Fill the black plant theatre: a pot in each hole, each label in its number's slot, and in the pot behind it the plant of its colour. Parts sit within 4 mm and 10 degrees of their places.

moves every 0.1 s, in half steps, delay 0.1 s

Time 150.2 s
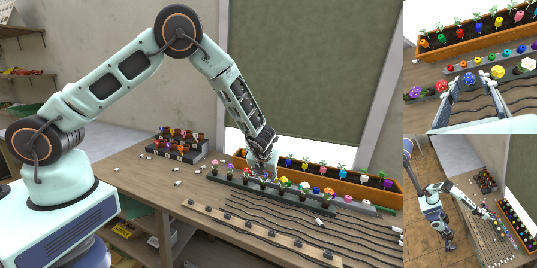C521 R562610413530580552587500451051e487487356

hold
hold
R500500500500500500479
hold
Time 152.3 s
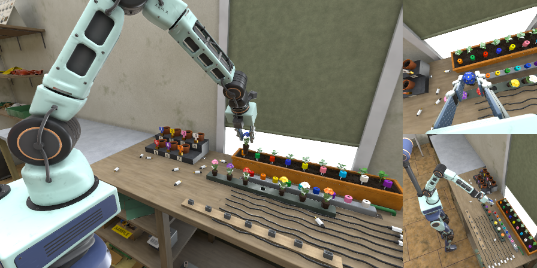C521 R542572436530580552587499450032e456462369

R427488580
R426494581
R427496580
R427500577501500501500
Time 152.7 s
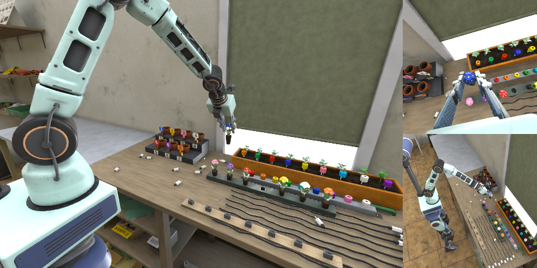C521 R526570453530580552587499451032e447460376

R426502581
R426502581
R426502581
R424502583
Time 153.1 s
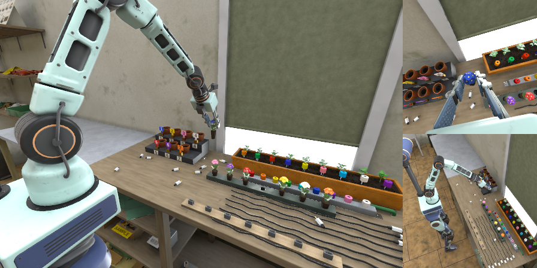C521 R509570471530580552587500450032e439461385

R427504580
R424504580
R426502581
R426504581
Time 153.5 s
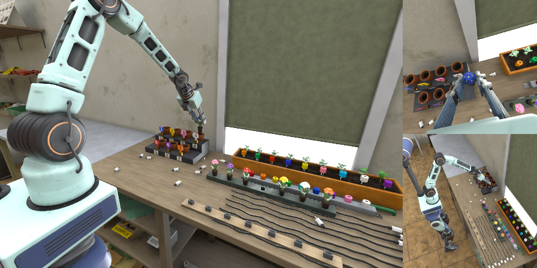C521 R495570487530580552587500451032e430463394

R426504581e433530554
R426504578
R423502581
R426504581500500500500
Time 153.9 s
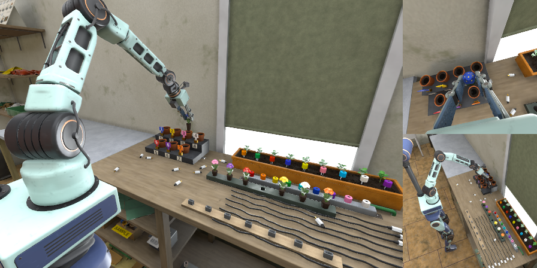C521 R477571507530580552587500451032e412471408

R427504580
R426504581
R429502578
R426502581
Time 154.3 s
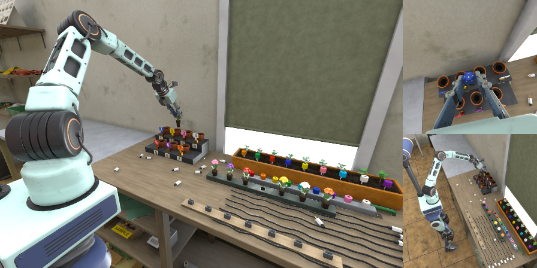C521 R460572525530580552587499451032e401483418

R427506580
R431512576
R441516566
R459524544
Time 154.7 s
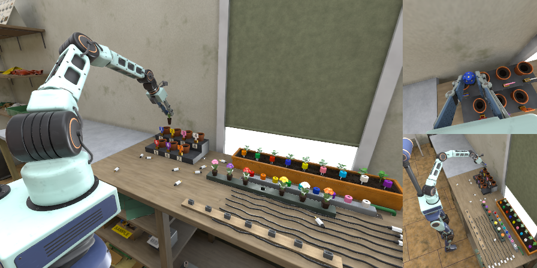C521 R445574543530580552587499450032e395497427

R479528524
R493520510
R499510501
R500502500
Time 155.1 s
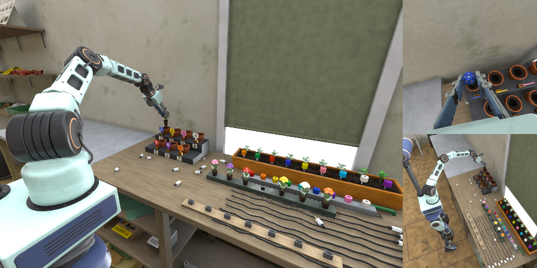C521 R441579547530580552587499451032e394502429

hold
hold
R501500499
R501500499
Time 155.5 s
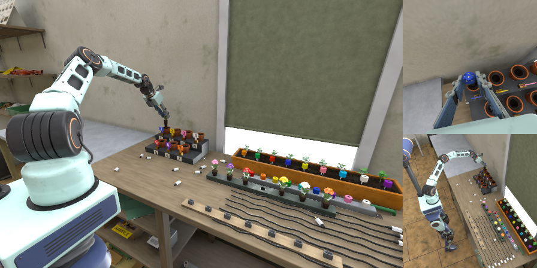C521 R441579547530580553587500451032e394501429

R501508501
R501518501e497512506
R501526501e496516507
R500530500e497514506
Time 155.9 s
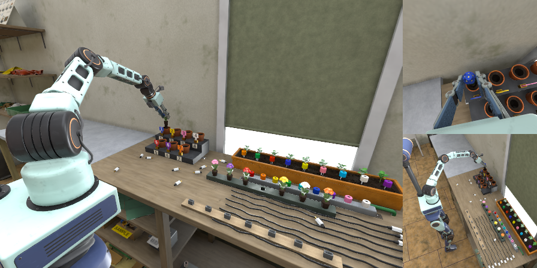C521 R441581547530580552587500451032e394503429

R500532500e499514507
R501530499e499514507
R501526499
R499522499
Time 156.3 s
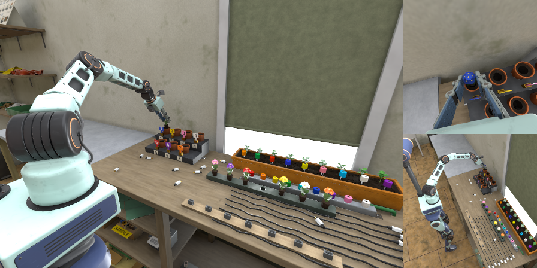C521 R441588547530580552587500451032e393506431

R499514501
R499506501
R500502500
hold
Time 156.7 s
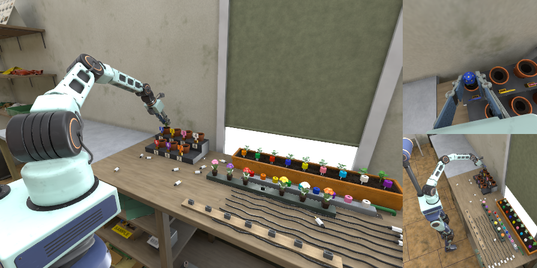C521 R441591547530579553587500451032e393507431

R500502500499500501500
hold
hold
R500502500500500500519
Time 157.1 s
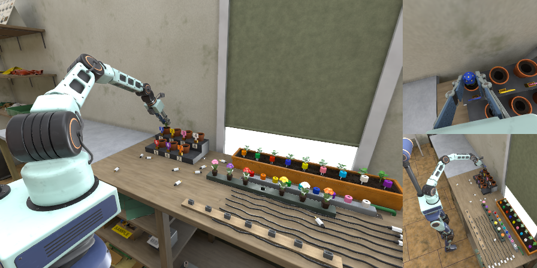C521 R441591547530580552587500451032e394507431

hold
hold
hold
R500496500
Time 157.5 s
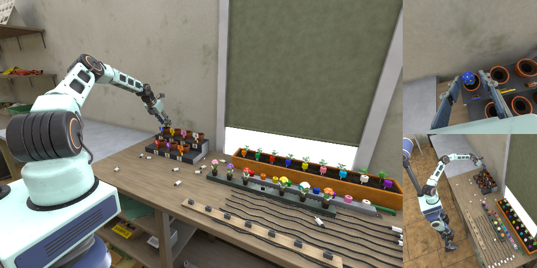C521 R441591547530580552587500451051e394507431

R500486500
R501472499
R504446496
R508424491
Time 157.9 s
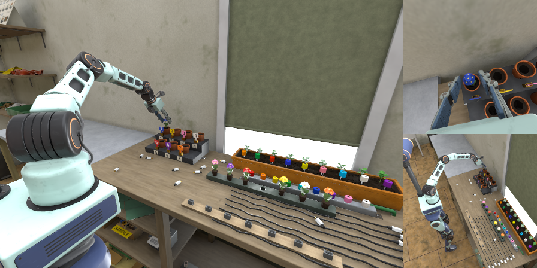C521 R441585547530580552587500451051e394504430

R522414477
R538416459499500501500
R556434440
R567456432496500501500
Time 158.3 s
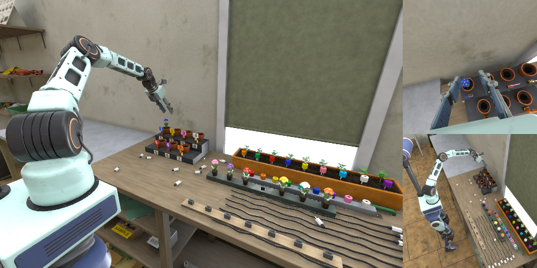C521 R449567539529580552587500451051e397489422

R573476426
R576488423e531446463
R577498422499500501500e534454466
R577506422496502501500e544460467
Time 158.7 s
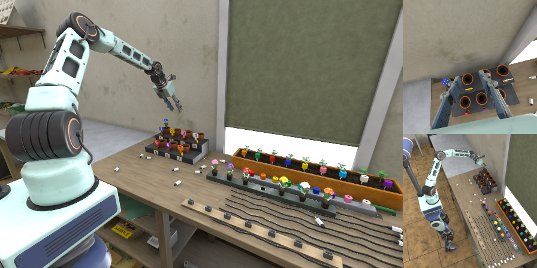C521 R466563522528581551587500451051e405477413

R577512422496502501500e549466467
R577516422496500501500e549470467
R576516423
R574516424
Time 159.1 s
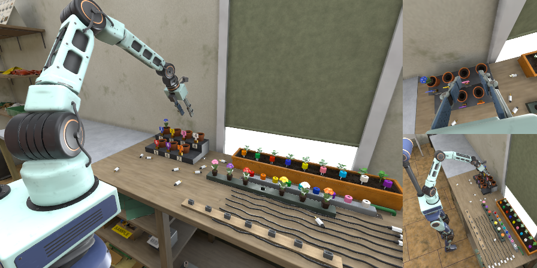C521 R480566506528582549587500451051e413471408

R574516424497500503500
R576516423496500501500
R576516423
R574518422496500501500
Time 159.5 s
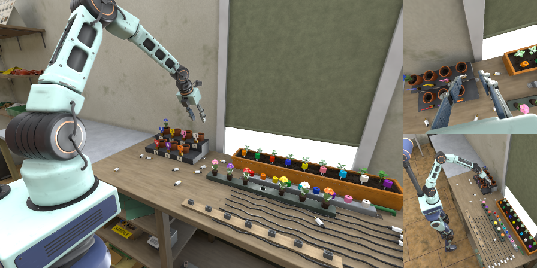C521 R499570487527584548587500451051e429466398

R576516423
R576518423
R577518422499502501500e548500477
R576516423497500503500
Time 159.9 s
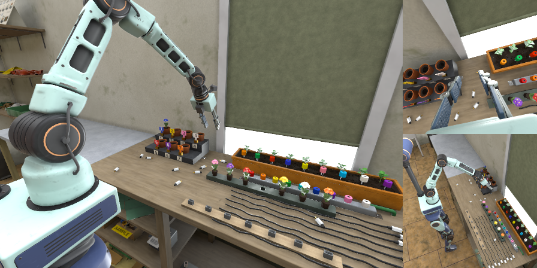C521 R516574470526585546587500450051e440465392

R577518422496500501500
R579518420
R576516423497500500500
R576514423
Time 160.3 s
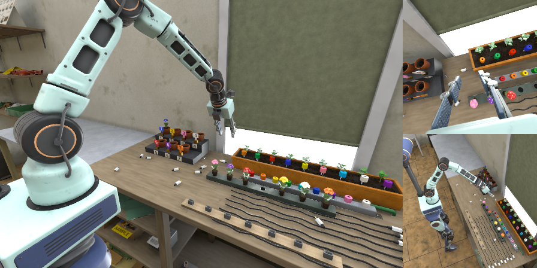C521 R532578452525586545587500451051e451467387

R577516422499500501500
R574518422497500503500
R574518424
R576516423497502500500e547528484
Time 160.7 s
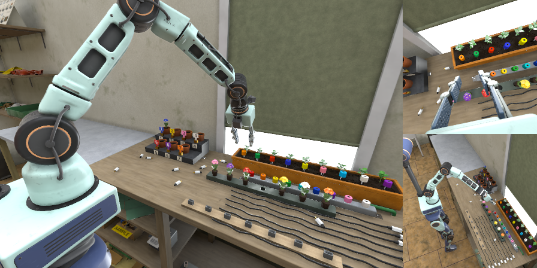C521 R549582435524587543587501451051e463471381

R577516422e547532484
R576516423497500500500
R577520422
R574526424
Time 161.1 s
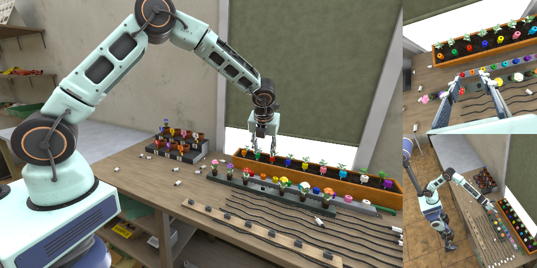C521 R564585419523588542587500451051e471477379

R567538432
R558546442
R535546464
R515540484499502499500
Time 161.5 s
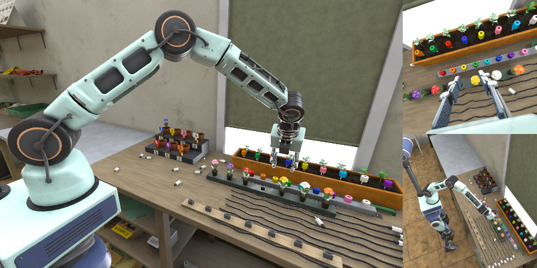C521 R578595405523588542587501451051e485490371

R504526496
R501512501
hold
R499500501
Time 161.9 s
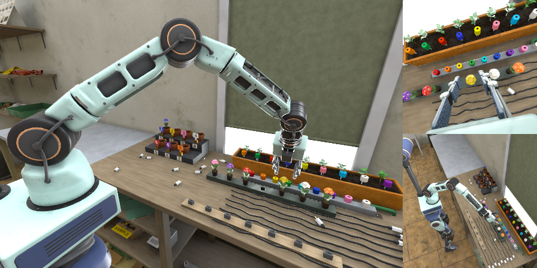C521 R578599404523588541587500450051e486492371

hold
hold
R499510501
R499522501
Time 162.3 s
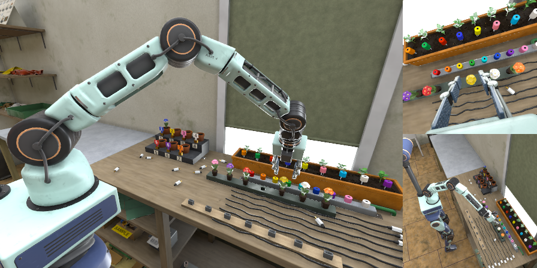C521 R578599404524588541587500450051e486492372

R499538501
R500546500
R500540500
R500528500
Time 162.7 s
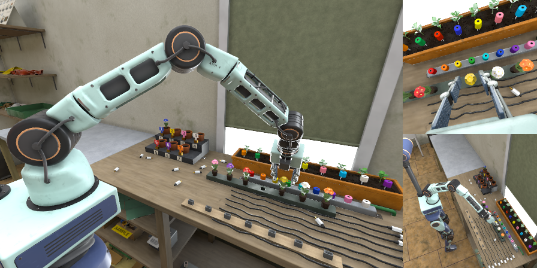C521 R578608405523588541587500450051e489496371

R500514500
R501508499
hold
hold
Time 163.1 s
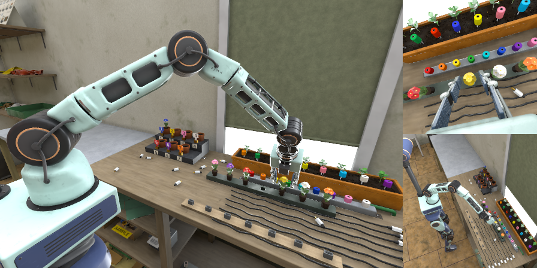C521 R578610405524588541587500450051e490497371

R500498500500500500479
hold
hold
hold
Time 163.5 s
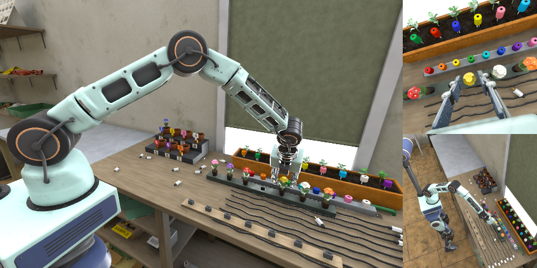C521 R578610405524588541587500450034e490497371

hold
hold
R500498500
R500488500
R499474501
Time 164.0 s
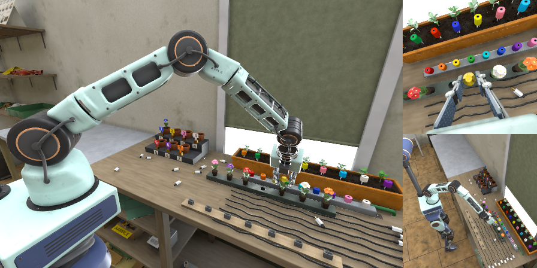C521 R578610405523588541587500450033e490497371

R494454506e482474513
R486438514
R465438538
R444444560
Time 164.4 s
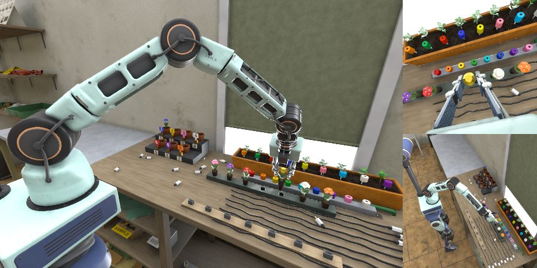C521 R574597409524588541587500450033e483488374

R433458574
R430470577
R428478578
R427480580
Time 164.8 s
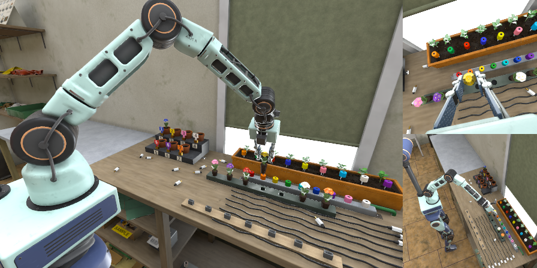C521 R559590426524588541587499450033e471478381

R427482580
R427482580500498503500
R427480580e447482537
R426480581
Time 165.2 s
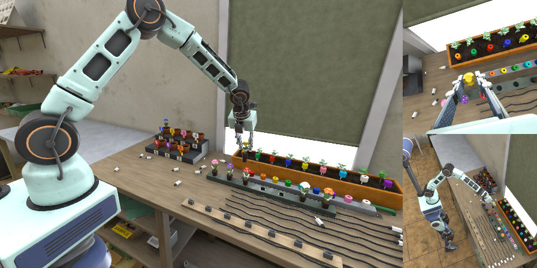C521 R545586441523588541587500451033e463474385

R427482580
R427482580
R427480583
R426482581
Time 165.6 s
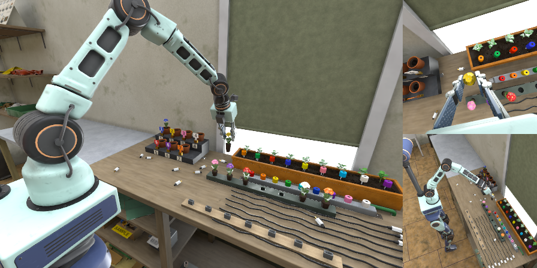C521 R527581462523588541587500451033e448470395

R427482580
R429480578
R427480580
R426482581e442510539
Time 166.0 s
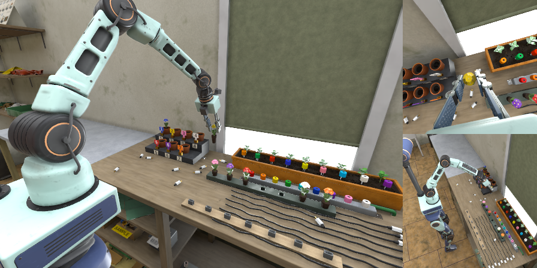C521 R511577479523588541587500451033e437470401

R429482581e442514539
R426482581e449514534
R427480580
R427480580
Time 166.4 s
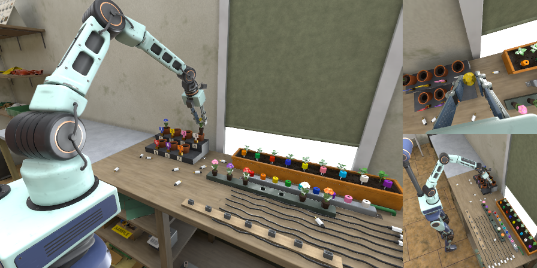C521 R495573497523588541587500451033e425473409

R427480580
R427482580
R429482581
R427484583
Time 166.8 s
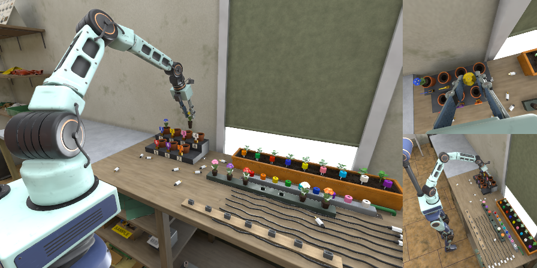C521 R479568515523588541587500451033e416479417

R427492580
R429504578
R436524571
R450542557
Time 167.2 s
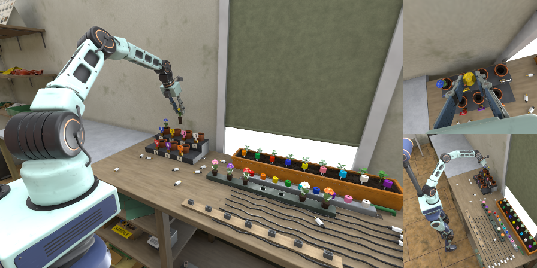C521 R463570532523588541587500451033e411491425

R472546534
R490540513e493526516
R499526501
R500512500
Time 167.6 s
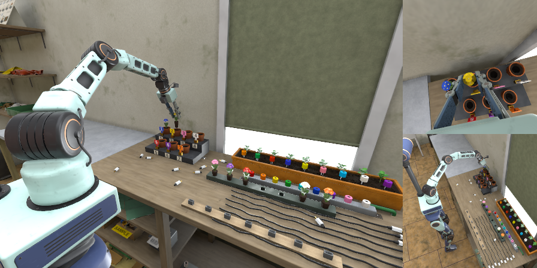C521 R459578537523588541587500451033e409498429

hold
R500502500
hold
hold
